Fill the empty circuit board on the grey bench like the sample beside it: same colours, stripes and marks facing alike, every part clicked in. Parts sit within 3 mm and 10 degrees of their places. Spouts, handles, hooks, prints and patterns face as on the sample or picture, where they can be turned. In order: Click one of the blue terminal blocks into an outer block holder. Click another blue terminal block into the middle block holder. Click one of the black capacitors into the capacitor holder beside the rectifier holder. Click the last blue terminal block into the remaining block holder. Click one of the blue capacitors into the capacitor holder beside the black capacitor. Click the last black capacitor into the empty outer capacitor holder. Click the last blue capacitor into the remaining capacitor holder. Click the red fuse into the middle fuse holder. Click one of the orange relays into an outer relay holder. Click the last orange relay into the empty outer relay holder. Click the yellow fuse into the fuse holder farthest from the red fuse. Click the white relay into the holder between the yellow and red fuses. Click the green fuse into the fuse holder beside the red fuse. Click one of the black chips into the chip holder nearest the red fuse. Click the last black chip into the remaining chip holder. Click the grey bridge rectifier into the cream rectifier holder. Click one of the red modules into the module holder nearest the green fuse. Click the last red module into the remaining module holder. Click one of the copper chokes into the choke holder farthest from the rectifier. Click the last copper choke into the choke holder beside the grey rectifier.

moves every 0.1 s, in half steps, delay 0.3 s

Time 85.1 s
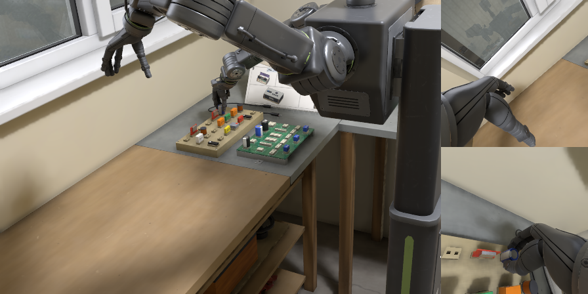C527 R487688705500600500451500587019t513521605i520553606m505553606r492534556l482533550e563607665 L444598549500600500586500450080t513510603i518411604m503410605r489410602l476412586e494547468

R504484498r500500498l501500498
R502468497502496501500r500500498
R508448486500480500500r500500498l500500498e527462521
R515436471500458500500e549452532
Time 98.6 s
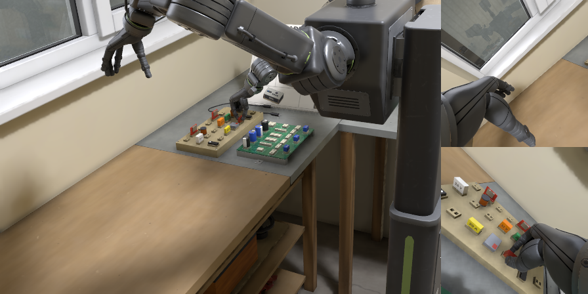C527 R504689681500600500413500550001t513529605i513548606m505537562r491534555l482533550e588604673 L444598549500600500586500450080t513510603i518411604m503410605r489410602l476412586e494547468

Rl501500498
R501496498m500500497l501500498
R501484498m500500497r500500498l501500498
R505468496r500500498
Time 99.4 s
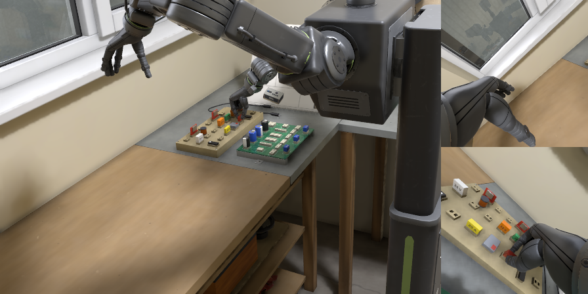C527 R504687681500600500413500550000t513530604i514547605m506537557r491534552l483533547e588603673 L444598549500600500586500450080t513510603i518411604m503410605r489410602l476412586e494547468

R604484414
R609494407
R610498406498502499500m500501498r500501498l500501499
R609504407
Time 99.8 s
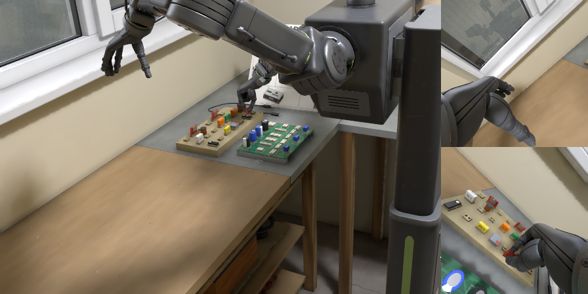C527 R512679674500600500413499550000t513530604i514547605m506537555r492534549l482533545e599599674 L444598549500600500586500450080t513510603i518411604m503410605r489410602l476412586e494547468

R602520413
R591538422
R567548442
R540546464
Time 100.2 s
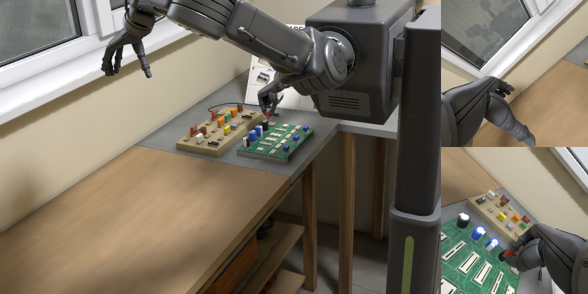C527 R529678659500600500414500551000t513530604i514547605m506538553r492535548l482534544e612599673 L444598549500600500586500450080t513510603i518411604m503410605r489410602l476412586e494547468

R519534484
hold
hold
hold
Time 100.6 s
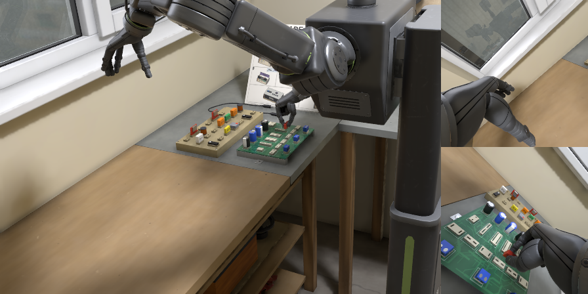C527 R541685649500600500414500551000t513530604i514547605m506538552r492535547l482534543e617602671 L444598549500600500586500450080t513510603i518411604m503410605r489410602l476412586e494547468

hold
hold
hold
hold
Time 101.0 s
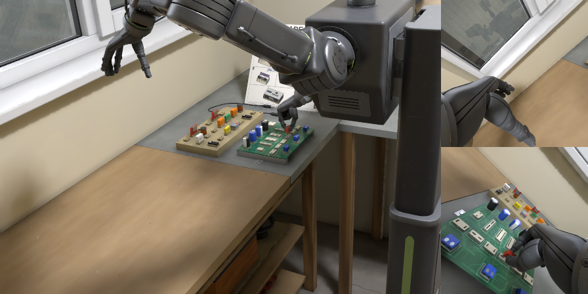C527 R542687648500600500414500551000t513530604i514547605m506538552r492535547l482534543e616603671 L444598549500600500586500450080t513510603i518411604m503410605r489410602l476412586e494547468

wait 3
Rt502510497m499500502r500501499l500501499
hold
hold
Rm500500502
Rm500500502
Rm500500502
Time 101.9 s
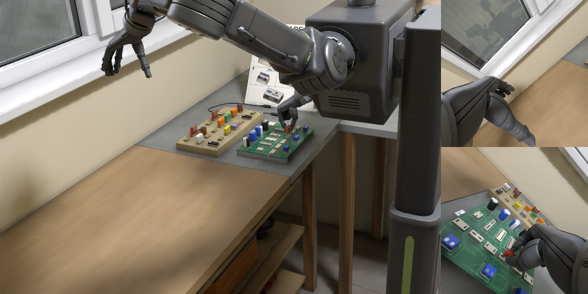C527 R541687648500600500414500551000t513530604i514547605m505538554r492536547l482535542e616603671 L444598549500600500586500450080t513510603i518411604m503410605r489410602l476412586e494547468

Rm500500502
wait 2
R498502499500498500500m500499505
R498506499500496500500
R498508499m500499505
R500510500m500499504e488498504
R501510498m500498504e486500502
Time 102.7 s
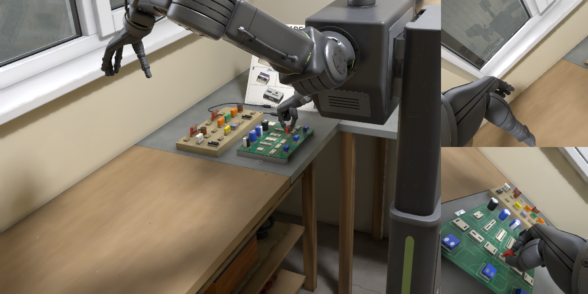C527 R541687648500600500414500550000t513530604i514547605m505537560r492536546l481535542e616603672 L444598549500600500586500450080t513510603i518411604m503410605r489410602l476412586e494547468

R500508500m500498504
R501506498
hold
hold
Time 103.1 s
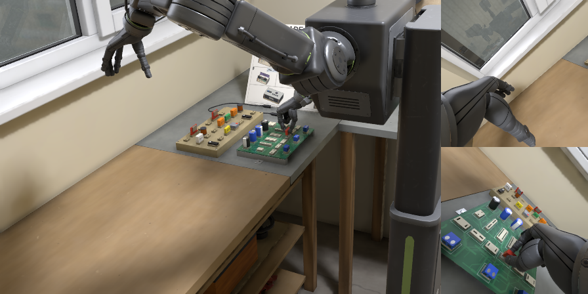C527 R541689648500600499413500549000t514530604i514547605m505535565r492536546l481535542e615603672 L444598549500600500586500450080t513510603i518411604m503410605r489410602l476412586e494547468

hold
Rm500499504
Rm500503507
Rm500503507
Rm500502507
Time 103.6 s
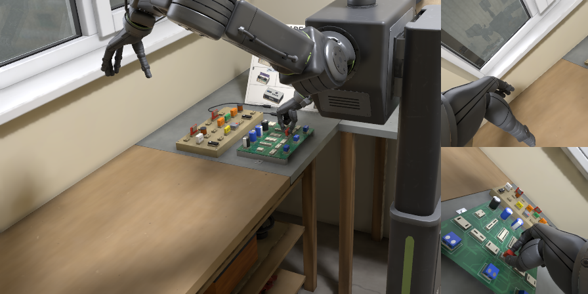C527 R541689648500600500413500549000t514530604i514547605m505534567r492536546l481535542e614603672 L444598549500600500586500450080t513510603i518411604m503410605r489410602l476412586e494547468

hold
Rm500500505
Rm500500505
hold
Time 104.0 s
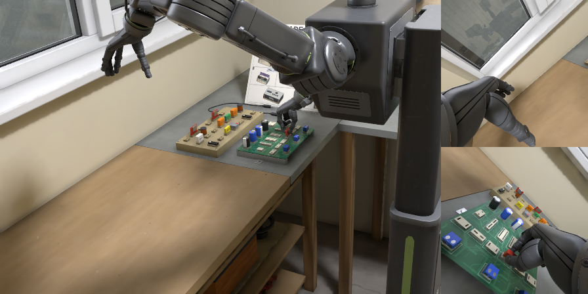C527 R541689648500600500413500549000t514530604i514547605m505536575r492536546l482535542e614603672 L444598549500600500586500450080t513510603i518411604m503410605r489410602l476412586e494547468

hold
Rm500501504
Rm499501504
Rm499501504
Rm500501504
Rm500501504
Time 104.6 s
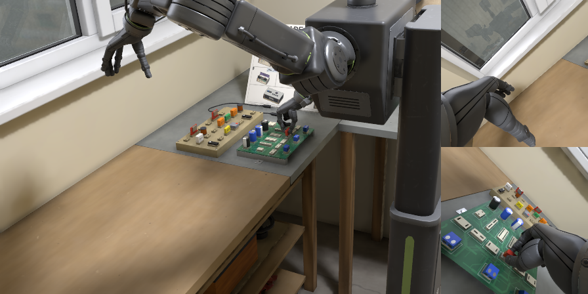C527 R541689648500600500413500549000t514530604i514547605m505536583r492536546l481535542e614603672 L444598549500600500586500450080t513510603i518411604m503410605r489410602l476412586e494547468

Rm500501504
hold
hold
R502506501m500501504
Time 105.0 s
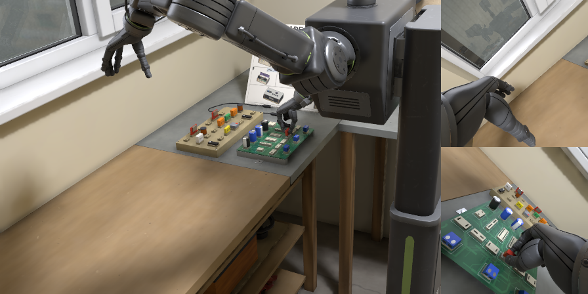C527 R541689648500600500413500549000t514530604i514547605m504537589r492536546l482535542e614603672 L444598549500600500586500450080t513510603i518411604m503410605r489410602l476412586e494547468

R502510501
R503514500m500502504
R501520498m499503505
R501526498m499505505
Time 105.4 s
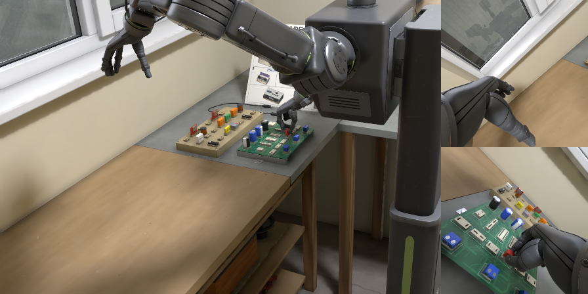C527 R541689648500600500413500549000t514530604i514547605m504538591r492536546l482535542e614603672 L444598549500600500586500450080t513510603i518411604m503410605r489410602l476412586e494547468

R503530500m498506506
R503532500
R503528500
hold
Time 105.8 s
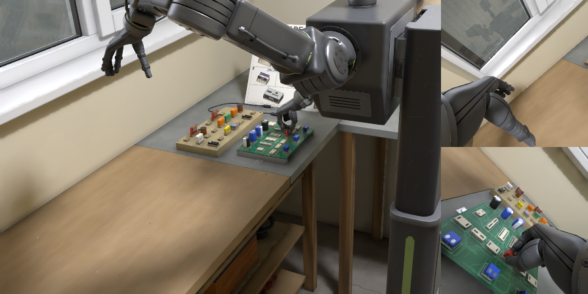C527 R541690648500600500413500549000t513530604i514546605m504536591r492536546l482535542e613603672 L444598549500600500586500450080t513510603i518411604m503410605r489410602l476412586e494547468

Rm499505506
R504514498m499507507
R504502498m499508507
R504498498m500509508
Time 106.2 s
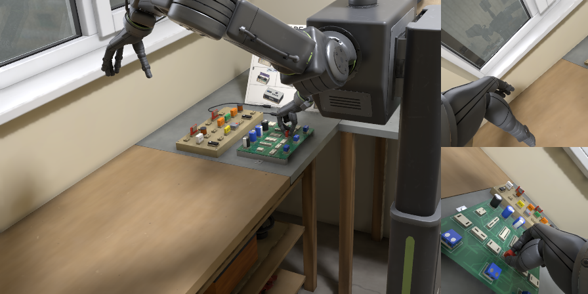C527 R541691648500600500413499549000t513529604i514545605m505536589r492536546l482535542e613604672 L444598549500600500586500450080t513510603i518411604m503410605r489410602l476412586e494547468

Rm501510508
hold
hold
hold
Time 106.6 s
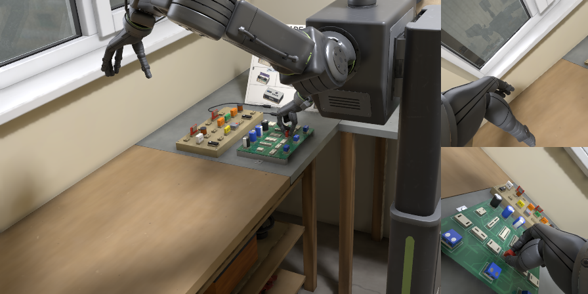C527 R541691648500600500413500549000t514530604i514546605m504537590r492536546l482535542e613604672 L444599549500600500586500450080t513510603i518411604m503410605r489410602l476412586e494547468

hold
R501500498t501505498i501495498m500500501
Rt500499500i500499500m500501500
R500498500i500501500m500501500
R501494498t500499500i500502500m500501500
R501484498t500498500i500502500
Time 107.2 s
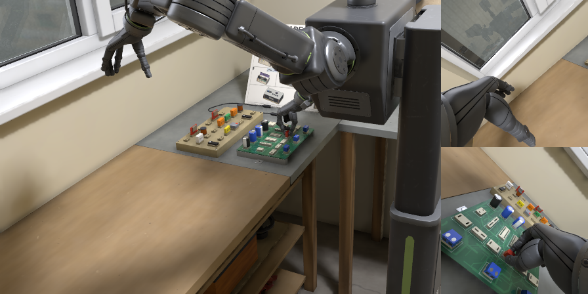C527 R541691648500600500413500549001t514530604i514547605m504539591r492536546l482535542e613604672 L444598549500600500586500450080t513510603i518411604m503410605r489410602l476412586e494547468

R497470500t500497500i500504500m500499498
R476454513t500494500i499508500m500497487r500499501l500499501
R450444526t499495500i498507500m500496484r500498505l501498504
R423454541m500497484r500499504l500499503
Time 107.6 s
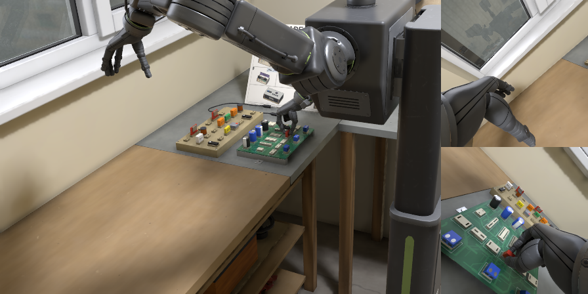C527 R541690648500600500413500549004t513528604i514549605m504540591r492536546l482535542e614604672 L444598549500600500586500450080t513510603i518411604m503410605r489410602l476412586e494547468

R401470551m500499486r500499506l501499505e433492512
R391484555500502500500m500499492e416494512
R386492559m500501494r500499504l500500503e408496509
R386494559m500500496r500500502e403500503
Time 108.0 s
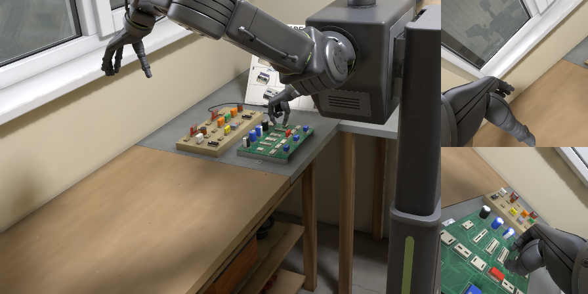C527 R533682653500600499413501549011t513522604i513555605m504536573r492535550l482533546e613601672 L444598549500600500586500450080t513510603i518411604m503410605r489410602l476412586e494547468

R386496559l500500501e403502498
R384496561e401498495
R384498561502502501500m501500498
R387498557
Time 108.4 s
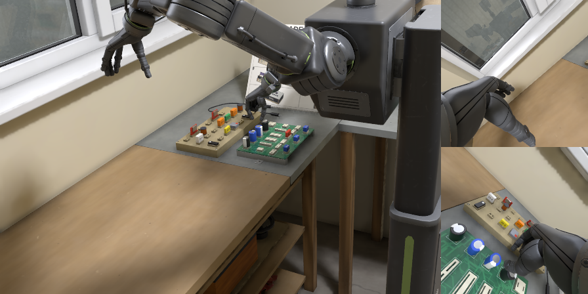C527 R515681663501600499413501550012t513522604i513556605m504537565r492534555l482533549e599600674 L444598549500600500586500450080t513510603i518411604m503410605r489410602l476412586e494547468

R393498555l500500501
R415500545
R438500533
R466502518
